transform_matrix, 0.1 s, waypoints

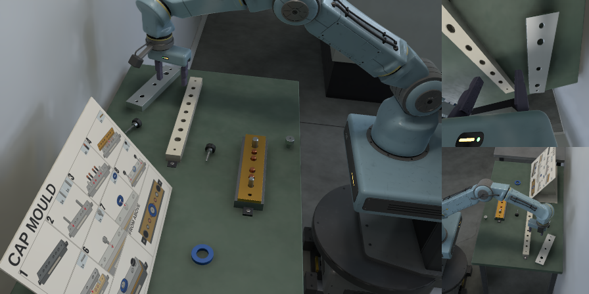R 711 4 88, -1 0 -100, 97 -24 -1, 59. Camera 470 983 724, 6 -75 -66, -99 -12 5
matrix: 0.238 0.971 -0.012 0.711 0.971 -0.238 0.002 0.004 -0.001 -0.012 -1.000 0.088; gripper: 0.059

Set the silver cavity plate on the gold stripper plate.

matrix: 0.210 0.978 -0.003 0.743 0.978 -0.210 0.000 -0.029 0.000 -0.003 -1.000 0.079; gripper: 0.060
